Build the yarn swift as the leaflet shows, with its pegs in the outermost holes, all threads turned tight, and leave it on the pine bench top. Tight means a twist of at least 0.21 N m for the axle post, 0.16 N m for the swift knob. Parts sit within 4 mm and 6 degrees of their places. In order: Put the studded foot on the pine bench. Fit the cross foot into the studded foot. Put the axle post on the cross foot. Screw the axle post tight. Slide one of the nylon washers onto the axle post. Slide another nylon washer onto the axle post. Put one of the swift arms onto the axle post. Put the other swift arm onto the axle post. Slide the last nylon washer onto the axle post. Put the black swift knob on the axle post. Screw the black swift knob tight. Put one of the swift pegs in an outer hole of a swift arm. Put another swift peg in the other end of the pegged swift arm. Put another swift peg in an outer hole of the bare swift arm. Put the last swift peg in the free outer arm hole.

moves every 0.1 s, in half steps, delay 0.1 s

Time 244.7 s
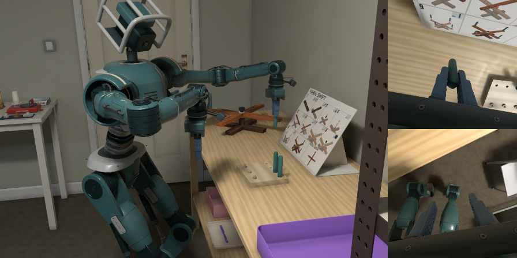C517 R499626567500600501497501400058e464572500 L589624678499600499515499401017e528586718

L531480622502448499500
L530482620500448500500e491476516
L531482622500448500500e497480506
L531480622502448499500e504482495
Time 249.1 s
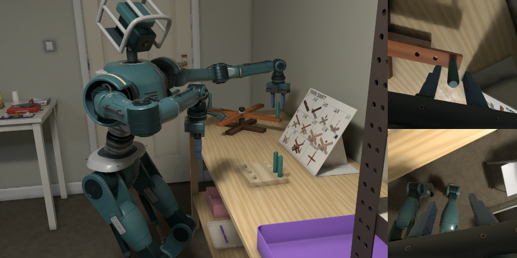C517 R499626567500600501497501400058e464573500 L603631730500600500580500440040e528582719

L500484500
L500474500
L500468500
L500458500
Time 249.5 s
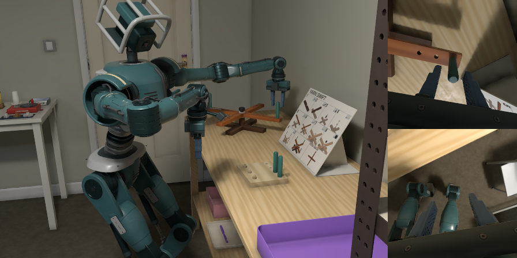C517 R499626567500600501497501400058e464573500 L603627730501600500580500440040e528581719

L498452496
L496454480500510500500
L491466457501522502500
L485486420501542502500
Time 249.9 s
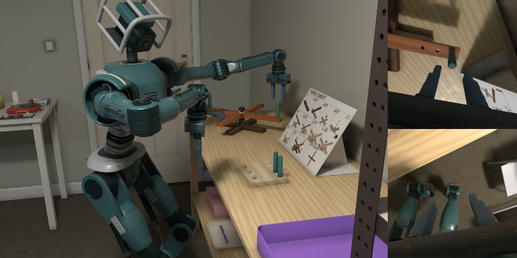C517 R499626567500600501497501400058e464573500 L602618727501600500577499437040e529578719

L477504388500558500500e479516525
L472512370500566500500
L471514368500568500500
L472514366498570501500
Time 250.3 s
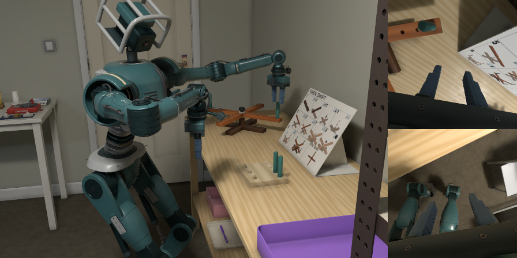C517 R499626567500600501497501400058e464572500 L597618705500600501546500411040e526580722

L471514364498568501500
L472514366498568501500
L474514365500568500500
L474514369500566500500e529508453
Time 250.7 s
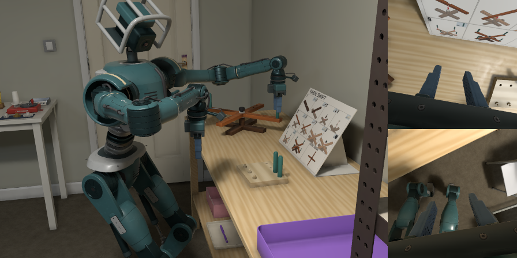C517 R499626567500600501497501400058e464572500 L591621677500600500498500400040e528584718

L473514367500568500500e530508446
L473512367500568500500e533506435
L473514367501568502500
L473512367498568501500
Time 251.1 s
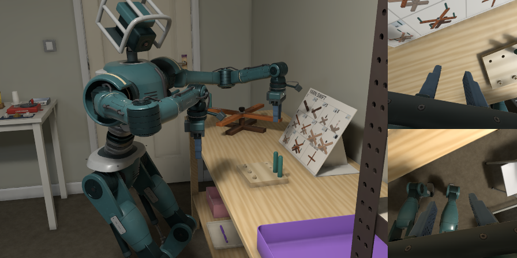C517 R499626567500600501497501400058e464572500 L585624649500600501451501413040e535586706

L472512370498566501500
L472512370500566500500
L472516366500568500500
L473520367500570500500
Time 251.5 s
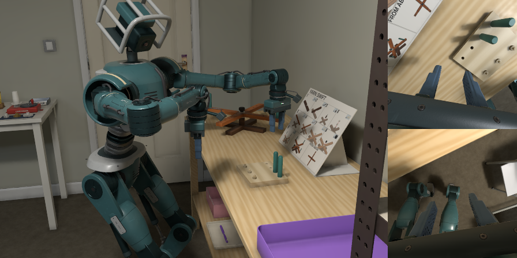C517 R499626567500600501497501400058e464572500 L578627622500600501416500446040e541587688

L475526380499566498500e506496404
L483538421499542498500
L493546465
L499536494
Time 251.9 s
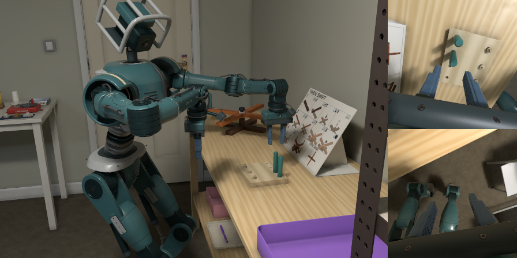C517 R499626567500600501497501400058e464572500 L574633601500600501402500481040e542587669

hold
hold
L500500500
L500502500
L501510502
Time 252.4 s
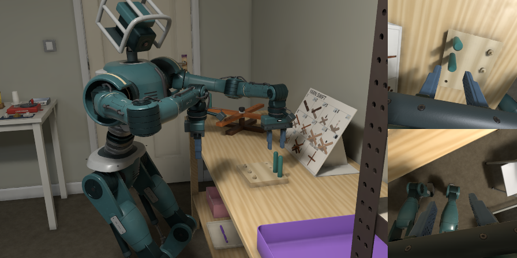C517 R499626567500600501497501400058e464572500 L574636601500600500402500480040e541590669

L501518502
L501528502
L500534500
L500538500
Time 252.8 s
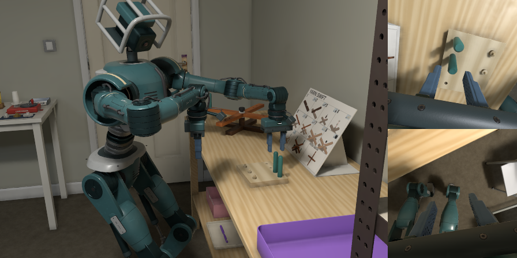C517 R499626567500600501497501400058e464572500 L574640601500600500402500480040e541591669

L500538500
L500530500
L500522500
hold
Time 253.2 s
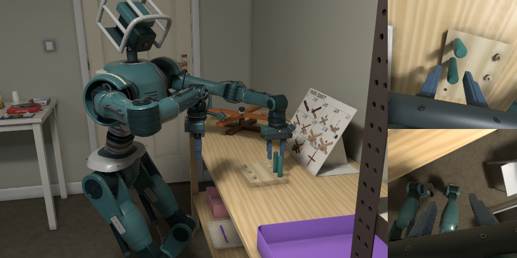C517 R499626567500600501497501400058e464572500 L574647601500600500402500480040e540595669

L500504500
hold
L500500500500500500460
hold
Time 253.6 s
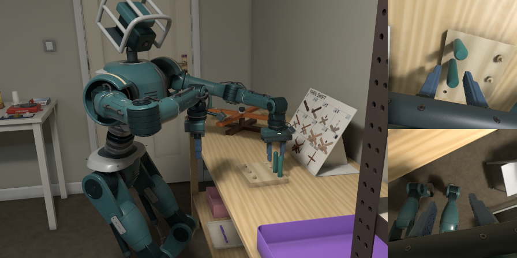C517 R499626567500600501497501400058e464572500 L574648601500600500402500480040e540596669

hold
hold
hold
hold
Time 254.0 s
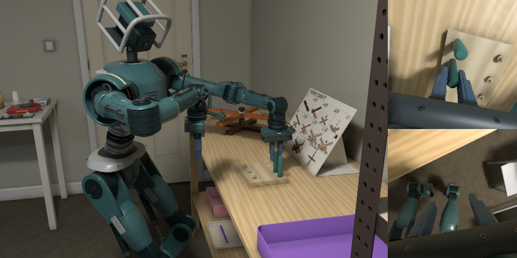C517 R499626567500600501497501400058e464572500 L574648601500600500402500480017e540596669

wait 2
L500490500
L500478500
L500464500
L498456501
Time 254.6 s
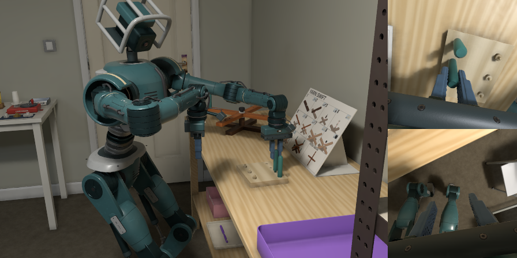C517 R499626567500600501497501400058e464572500 L574646601500600500402500480017e540595669

L496446509
L491444525500496500500
L477456564500488500500
L462470599501482502500e494496608
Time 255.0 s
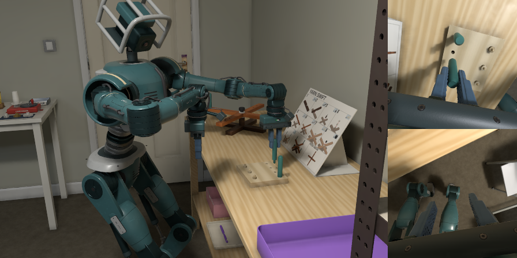C517 R499626567500600501497501400058e464572500 L573635605501600500402501478017e541591671

L454478622499478503500e483498627
L452482623499478503500e472496626
L450482624501478502500
L451482621503478501500
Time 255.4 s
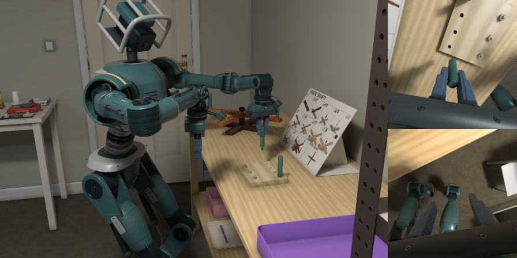C517 R499626567500600501497501400058e464572500 L564630629500600499407500464017e538590696

L450482624501478502500
L452482623501478502500
L453482625501478502500
L452482623501478502500
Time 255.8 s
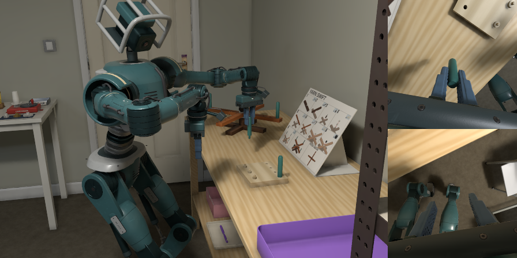C517 R499626567500600501497501400058e464572500 L554626654501600500414500450017e527587720

L452482623500478500500
L452482623500478500500
L451482621501478502500
L452480623501478502500
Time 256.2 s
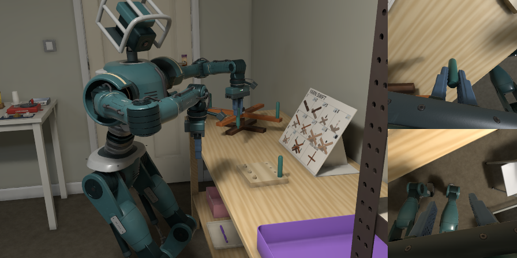C517 R499626567500600501497501400058e464572500 L544622680500600500423500437017e506578740

L452480623501478502500e366442542
L452482623501478502500e366454528
L452482623500478500500
L456488614500478500500
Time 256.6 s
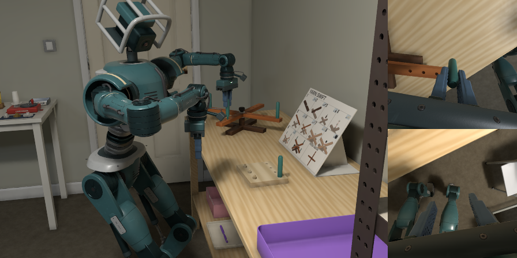C517 R499626567500600501497501400058e464572500 L535618705500600499433499425017e478567750

L468512580502486499500
L485534540503494501500
L496530514
L500512504
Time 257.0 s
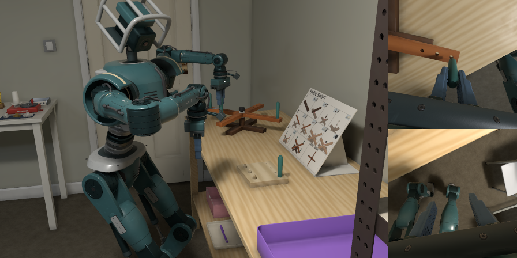C517 R499626567500600501497501400058e464572500 L529622719500600500440500420017e461562750

hold
hold
L500512500
L498520501
L498522501
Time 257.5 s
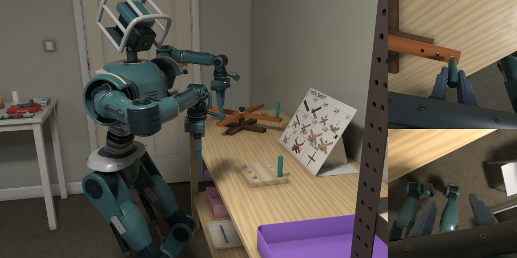C517 R499626567500600501497501400058e464572500 L529623719500600500440500420017e461561750

L501518502
L502514499
L502510499
L500508500
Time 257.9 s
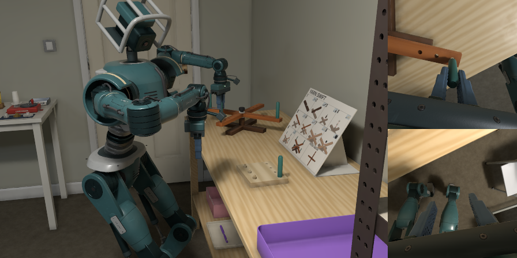C517 R499626567500600501497501400058e464572500 L529627720500600500440500420017e461561750

L500508500
L500508500
L500508500
L500506500
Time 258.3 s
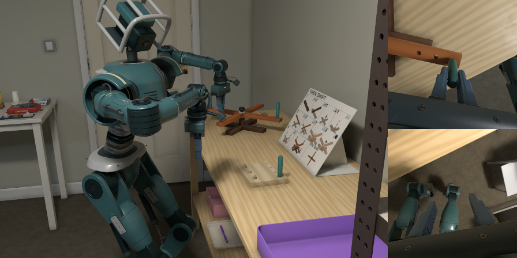C517 R499626567500600501497501400058e464572500 L529629720500600500440500420017e461561750

hold
hold
hold
L500502500
L500506500
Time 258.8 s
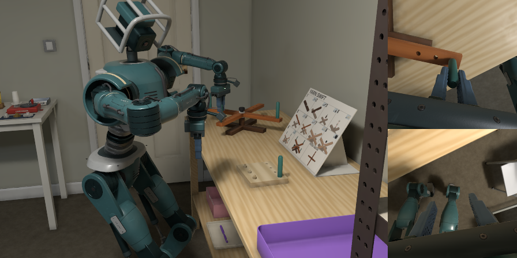C517 R499626567500600501497501400058e464572500 L529629720500600500440500420017e462561750

L500508500
L500508500
L500508500
L500506500
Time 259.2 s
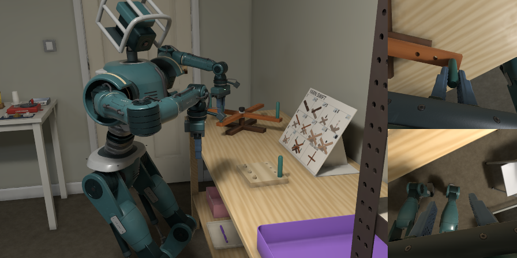C517 R499626567500600501497501400058e464572500 L529631720500600500440500420017e462561750

hold
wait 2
L500500500500500500523
hold
hold
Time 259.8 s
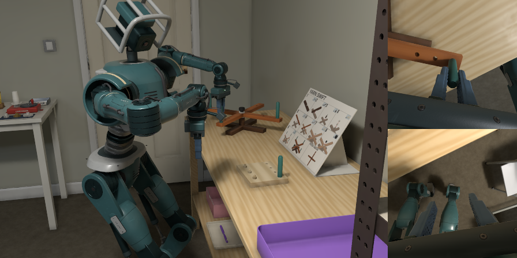C517 R499626567500600501497501400058e464572500 L529632720500600500440500420017e462561750

hold
hold
hold
hold
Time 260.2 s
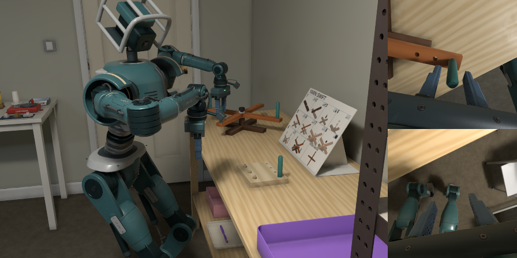C517 R499626567500600501497501400058e464572500 L529632720500600500440500420040e462561750

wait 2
L500492500
L500484500
L500474500
L500468500
